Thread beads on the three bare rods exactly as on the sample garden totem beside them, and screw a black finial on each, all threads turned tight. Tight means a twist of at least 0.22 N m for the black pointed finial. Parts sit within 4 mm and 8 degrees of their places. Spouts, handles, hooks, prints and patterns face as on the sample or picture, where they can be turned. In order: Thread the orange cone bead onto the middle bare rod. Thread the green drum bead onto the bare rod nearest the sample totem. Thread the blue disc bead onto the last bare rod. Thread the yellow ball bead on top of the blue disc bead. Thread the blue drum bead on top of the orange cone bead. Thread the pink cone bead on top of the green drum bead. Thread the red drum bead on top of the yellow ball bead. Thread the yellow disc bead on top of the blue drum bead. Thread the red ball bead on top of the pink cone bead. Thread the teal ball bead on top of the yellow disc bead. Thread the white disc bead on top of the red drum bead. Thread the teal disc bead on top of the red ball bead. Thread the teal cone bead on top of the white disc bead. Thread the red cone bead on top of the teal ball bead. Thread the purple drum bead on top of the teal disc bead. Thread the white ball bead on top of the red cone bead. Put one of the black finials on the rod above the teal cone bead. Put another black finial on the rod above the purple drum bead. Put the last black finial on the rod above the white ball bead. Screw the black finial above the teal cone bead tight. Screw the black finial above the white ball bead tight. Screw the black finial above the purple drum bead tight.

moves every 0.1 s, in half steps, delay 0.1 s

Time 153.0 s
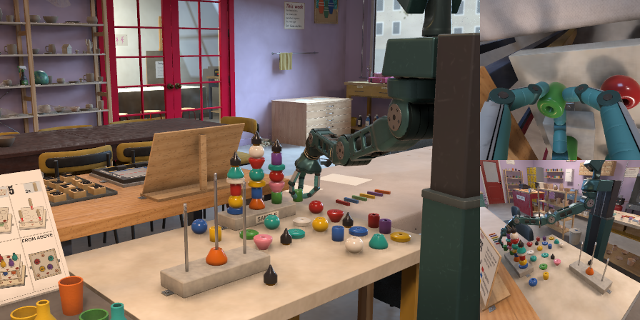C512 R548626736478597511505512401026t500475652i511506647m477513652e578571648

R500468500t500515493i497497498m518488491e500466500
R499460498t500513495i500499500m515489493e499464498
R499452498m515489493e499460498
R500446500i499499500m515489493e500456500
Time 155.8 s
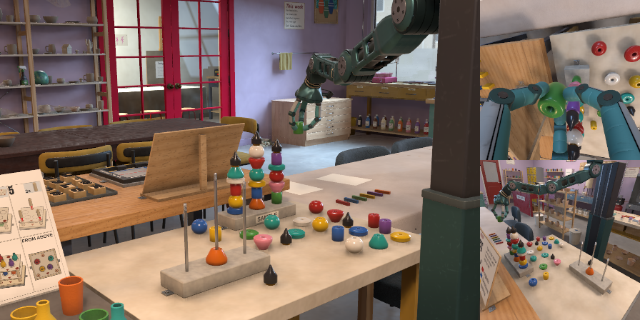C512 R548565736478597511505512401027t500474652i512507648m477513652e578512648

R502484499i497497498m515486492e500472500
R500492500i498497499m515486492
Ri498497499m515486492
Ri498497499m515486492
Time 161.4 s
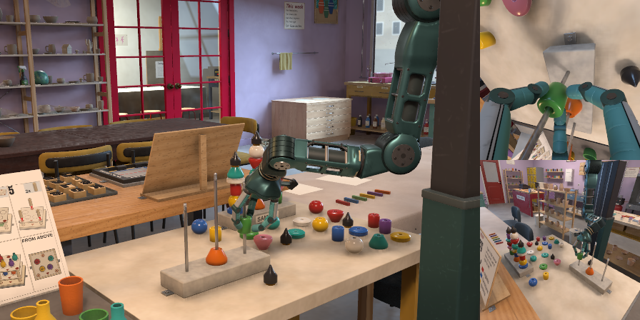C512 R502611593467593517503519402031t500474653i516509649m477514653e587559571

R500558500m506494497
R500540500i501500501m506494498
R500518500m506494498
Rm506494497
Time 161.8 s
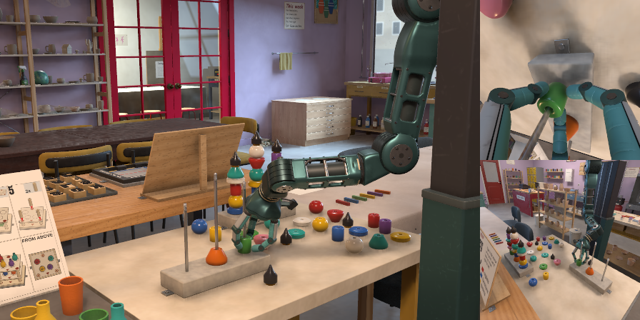C512 R502622593467593517503519402032t500474653i517510650m476514653e586559571

R500500500m507494497
Rm507494497
Rt500504498m504496498
R502498499t500501500m501499500
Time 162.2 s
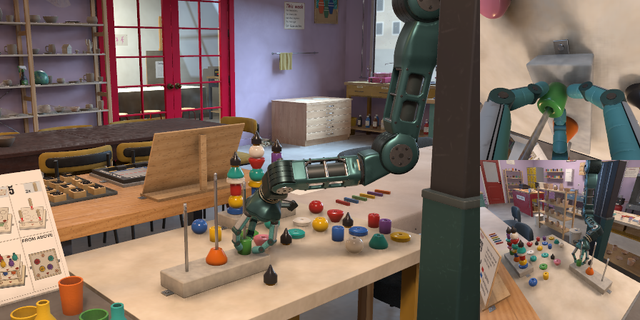C512 R502622593466593517503519402032t500474653i517510650m476514653e586559571

R505496497t500499500i501500500m499500500
R513490495499502498500t500499500i502501500m499501500
R527482494498506497500t500498500m498501500
R548470496497508495500t500498500i503502500m498501500
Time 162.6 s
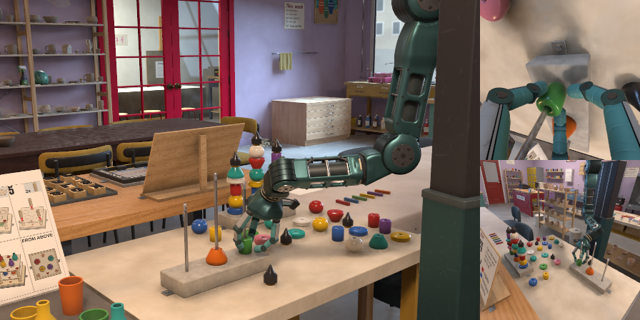C512 R504621592467593517501518402035t500472653i518510650m474515653e587559571

R566464503496512493500t500494500i507504501m495503500
R579468522495514491500t500490500i513508502m491505500
R586476541495516491500t500485500i517510502m487507500
R585486555495514491500t500483499i519511501m485508499
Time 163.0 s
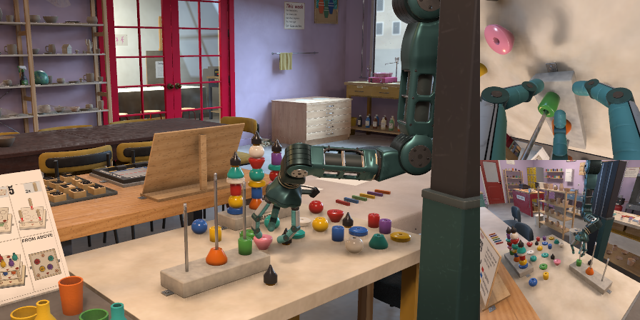C512 R519614595474595517493515401052t500464653i527516652m468518653e597560571

R580494563495514491500t500482499i518511500m484509499
R575498567495514491500t500485499i515509500m487507499
R574502568495514491500t500491500
R572502569495512491500
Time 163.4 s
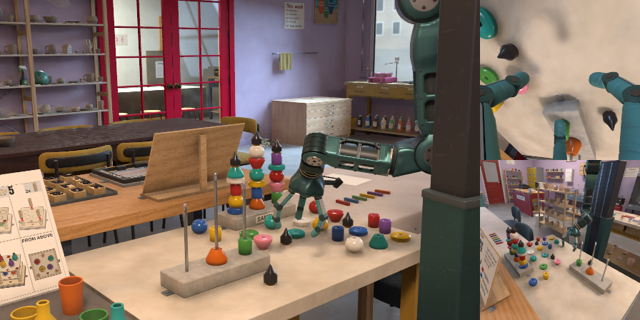C512 R536613609481597514484511402095t500444652i547527652m452528652e608559570

R573502571496512493500
R574502573496514493500
R573504571496514493500
R571502572494514494500
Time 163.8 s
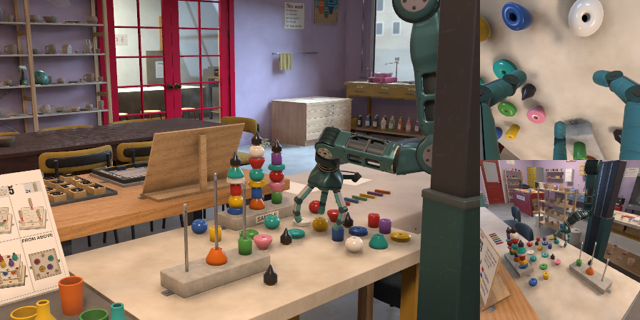C512 R552614624487599511475508403100t500441652i550529652m449529652e610559564

R571502572494514494500
R574502573496514493500
R574504573495512491500
R573508571493512492500
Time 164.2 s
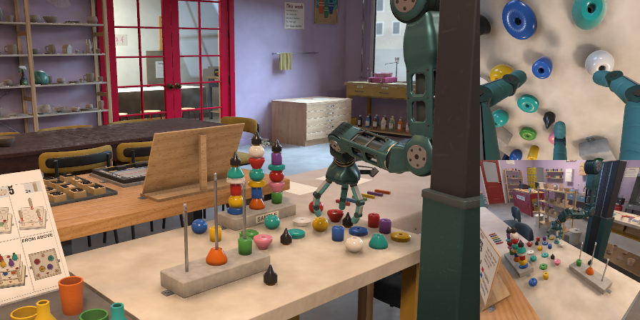C512 R568614640493599508466505406100t500441652i550529652m449529652e604559563

R571514572493514492500
R566526568493516492500
R557534560493516492500
R538540538494512494500
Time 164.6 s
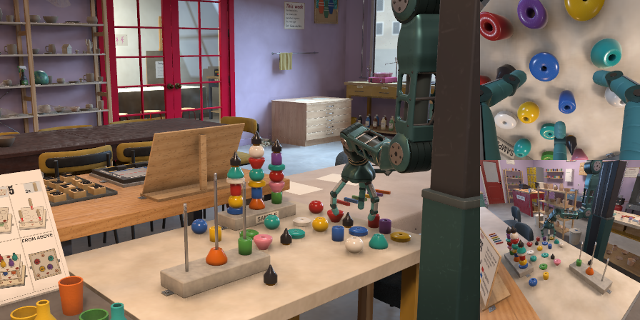C512 R583619654498600502456501410100t500441652i550529652m449529652e597560573

R518538520496508498500
R505524504499504498500
hold
hold
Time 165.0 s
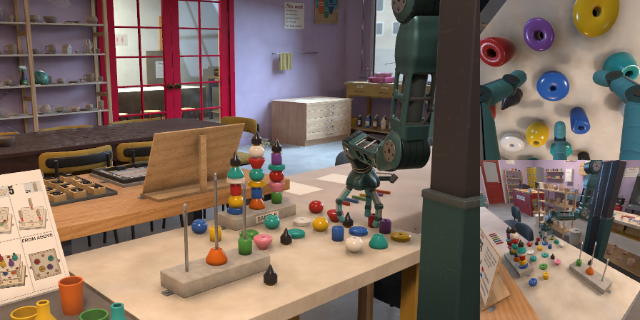C512 R586625658500600500452499412100t500441652i550529652m449529652e595560580

hold
R504522500t500504500i497498500m503498500
R506544499t500510500i492495500m508495500
R504546500t500512500i489494500m511494500
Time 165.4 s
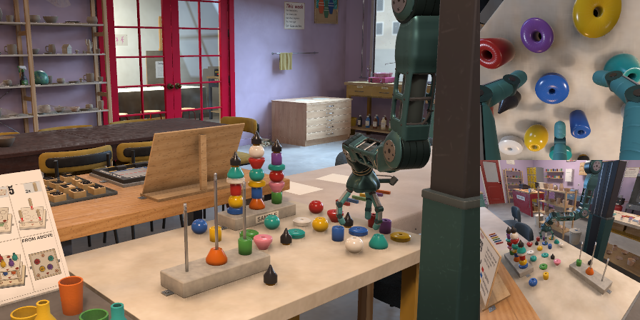C512 R587628658500600500452500412097t500443652i549528652m451529652e595560580

R500536500t500511500i489494500m511494500
R500522500t500511500i490494500m511494500
R500512500t500511500i490494500m510494500
Rt500512500i490494500m510494500
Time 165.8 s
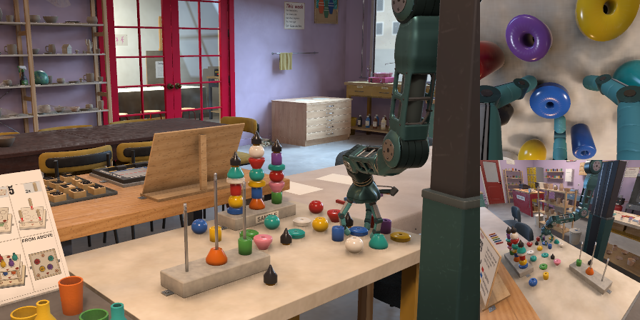C512 R587635658500600500452500412068t500458652i536521652m463521652e595559581

Rt500512500i490494500m499500500
R500500500t500503499i498499499m505497499
R497494499t500508497i492495497m514492496
R493474495500496500500t500513495i485492493m526486491
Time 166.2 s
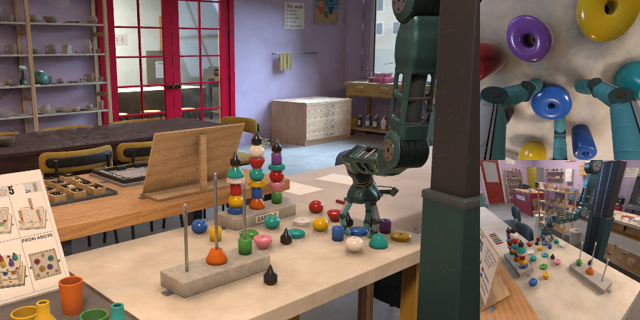C512 R587635658500600500452500412057t500464653i528516652m463521653e595559581

R484452493500490500500t500517494i483490493m525486491
R468432484500486500500t500520494i487492494m526486491
R452420477500482500500t500521493i493496497m525486491
R439420470500480500500i494497498m525486491
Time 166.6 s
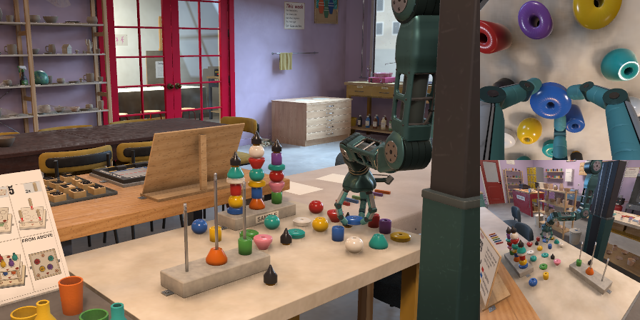C512 R582623656500600500459500409047t500463652i517510647m466519652e596560578

R430428466497480499500
R425434465497480499500
R421438462498482501500
R417442460498482501500
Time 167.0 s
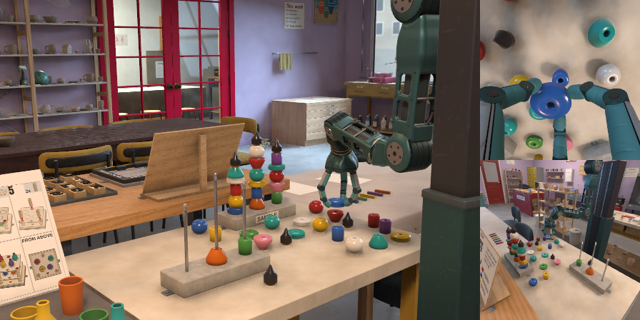C512 R567608648501600500473500404047t500463652i517510648m466519652e596560575

R416442458500482500500
R414446459500482500500
R413450457498482501500
R412450458498484501500
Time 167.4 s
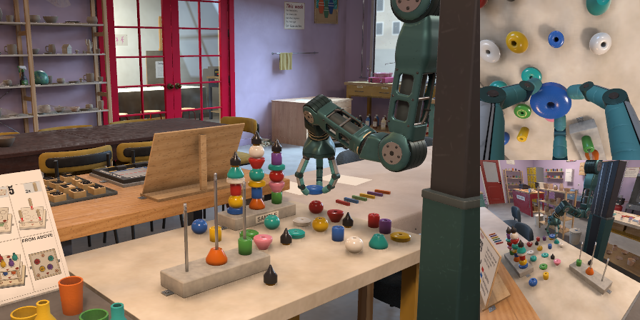C512 R549596639501600501486501401047t500463652i517510648m466519652e592560577

R412452456498484501500
R414454455498484501500
R413454453498484501500
R414456450498484501500
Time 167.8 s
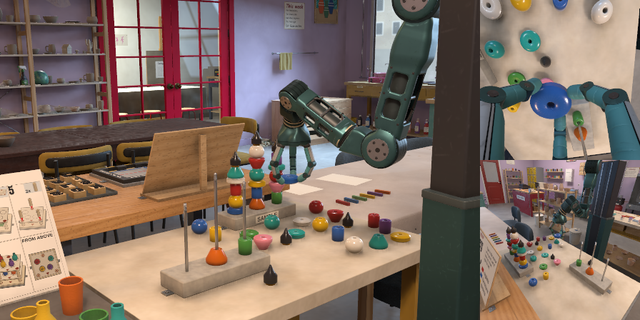C512 R531586629501600500498500400047t500463652i517510648m466519652e582558581

R416456446498486501500
R417458444498486501500
R418460441501486502500
R419462438500488500500i494497497m524485491
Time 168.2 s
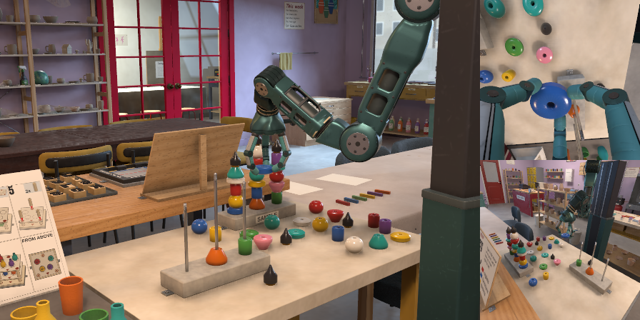C512 R513577617501600500509500400047t500463652i517510648m466519652e569554582

R421462434498488501500i493497497m524484491
R424464431498488501500i493497497m524484491
R426470427498490501500i494497498m524484491
R430472422500492500500i494498498m524484491
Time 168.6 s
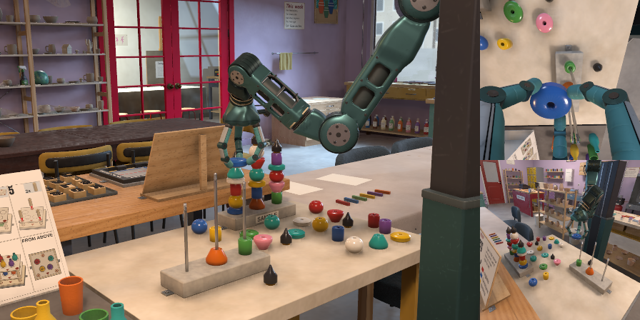C512 R496569602501600500518500402047t500463652i517510648m466519652e555548578

R433474419500494500500i493498498m524484491
R435480415499496503500i493497497m524484491
R438488411i493498497m524484491
R439502410i493498497m524484491
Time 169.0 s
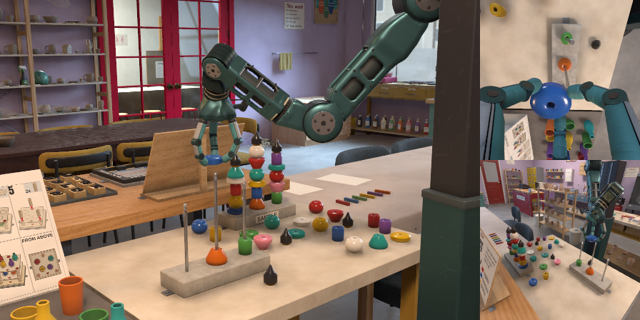C512 R482564584500600500522500402047t500463652i517510648m466519652e543541571

R440518412500502500500i493498497m524484491
R448544426500506500500i493498497m524484491
R463566443498512501500i493498497m524483491
R479568468498512501500i493498497m524483491
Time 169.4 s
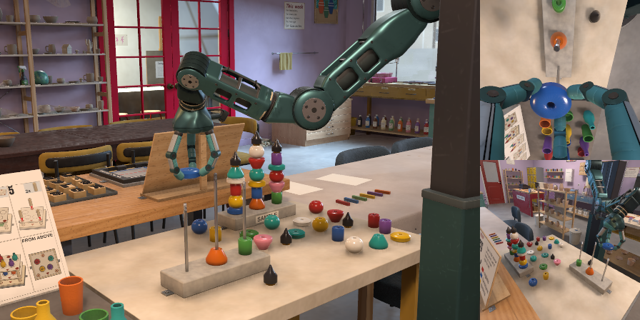C512 R470571567501600501519500402047t500463652i517510648m466519652e535532561

R493554488499510503500i493498497m524483491
R501530497499506503500i493498497m523483491
Ri493498497m523483491
R500500500i493498497m523483491
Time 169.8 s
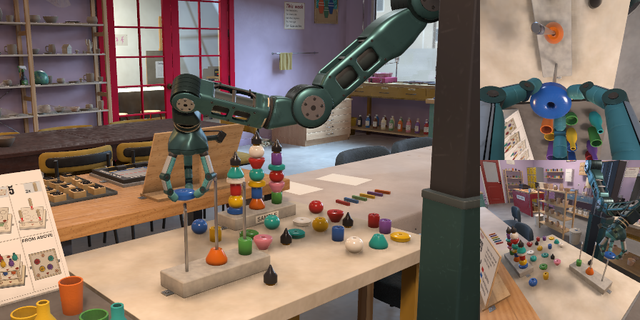C512 R468580564500600500513500401047t500463652i517510648m466519652e535531559

Ri493498497m523483491
Ri493498497m523483490
R501500502t499518494i496500498m521484492
R503508501t499515496i500502500m518486494
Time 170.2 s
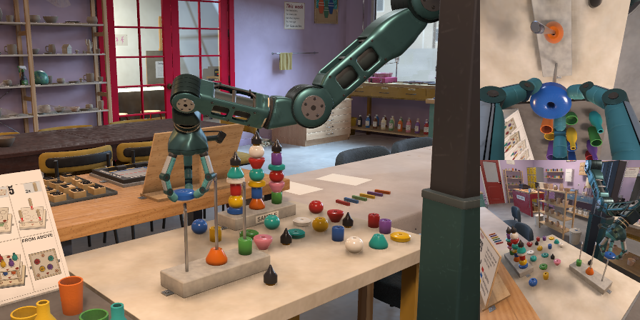C512 R468580564500600500513500401047t500463652i517510648m466519652e535531559

R504518500t499513496i503503501m515488495
R503522501t499512497i504504502m513489496
R500526500501500502500t500510497i504504502m512490496
R502536499503500510500t500510498i502501501m511491497
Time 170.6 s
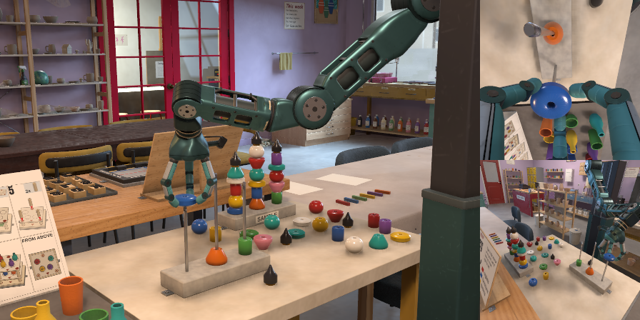C512 R468584564500600500513500401050t500463652i521512649m466520653e535532559

R503548498507500517500t500509498i501501500m511492497
R504562500512500525500m510492497
R504570500514500533500t500509498i501501500m510492497
R506576499514500536500m509493497
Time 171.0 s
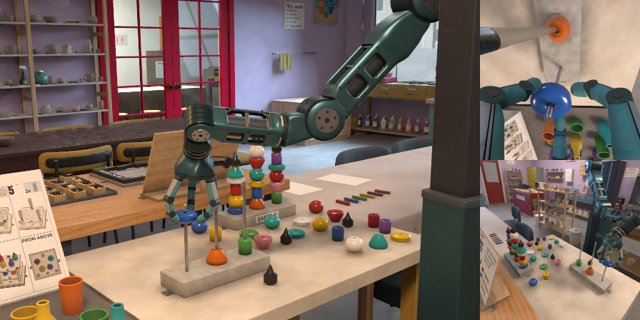C512 R469596564486599506512508401052t500463653i522513650m466520653e541538558

R503578498513500532500t500508498m509493497
R500584500508500518500m509493497
R498586501i501501501m509493498
R498572501m509493498
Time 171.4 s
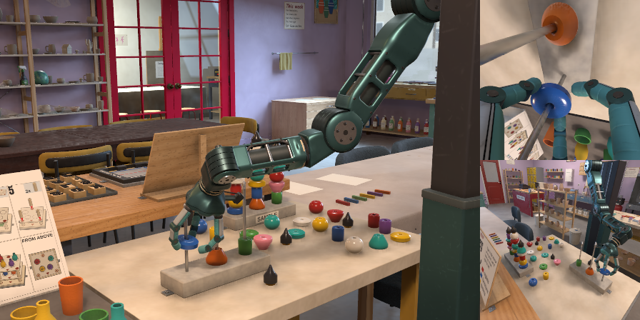C512 R469613564468594513510517402052t500463653i523513650m466520652e550544557

R498550501m509493498
R500524500m509493498
R500508500m509493498
Rm509493498
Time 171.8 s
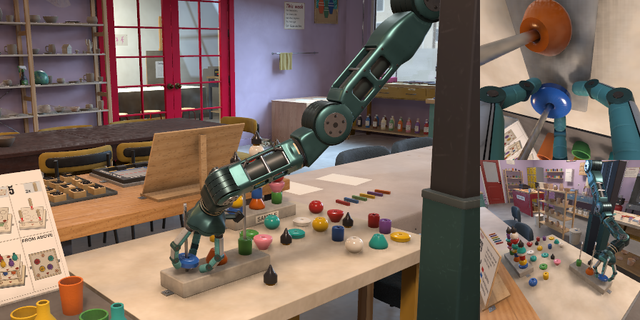C512 R469622564468594513510517402053t500463653i524514651m466520652e545540556

R498500501m509493498
Rm509493498
Rm509493498
Rt500506499m507495499
R500500500t500502500m502498500
R503498498t500499500m499500500
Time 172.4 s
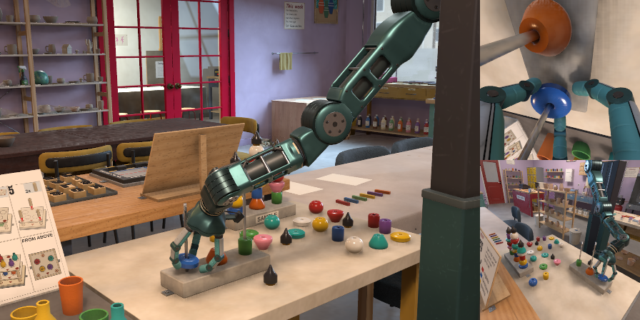C512 R469622564468594513510517402053t500463653i524514651m465520652e544539555

R515494494t500499500i501501500
R530490488500502500500t500498500i502501500m499501500
R557480486499504498500t500498500i503502500m498501500
R579474489498506497500t500495500i507504501m495503500
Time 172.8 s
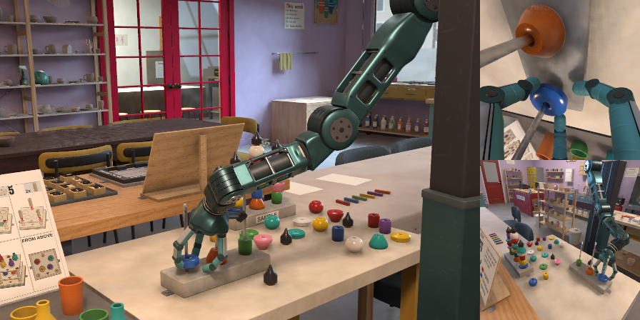C512 R472621562468594513509517402056t500461653i525514651m464521653e550544556

R595474508497508495500t500490499i516509501m491505499
R599476529499508494500t500486500i519511502m488507500
R596482551498506492500t500490500i515509501m491505500
R589486567496506493500t500495500i509505500m496502500
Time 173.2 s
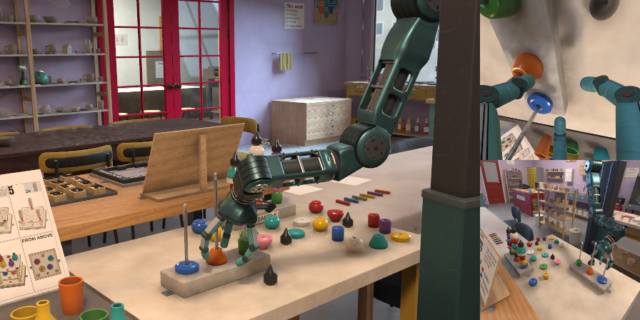C512 R491616564472595514505516401079t500451653i538522652m456525652e569554561

R581490578496508493500
R574494582499506494500m501499500
R568496588499506494500
R565498590499506494500
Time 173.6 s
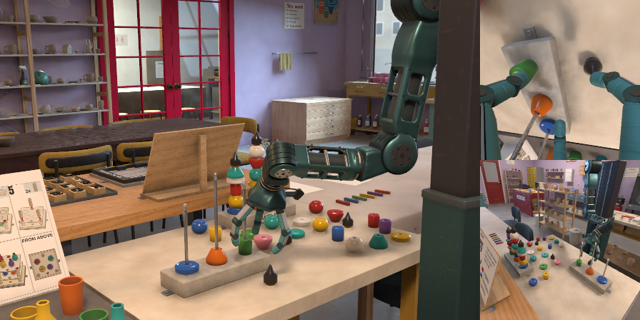C512 R508613580477597512501513401092t500446653i547527652m452528652e586559569

R563500591497506495500
R564500592497506495500
R562500592500506496500
R560502593500506496500
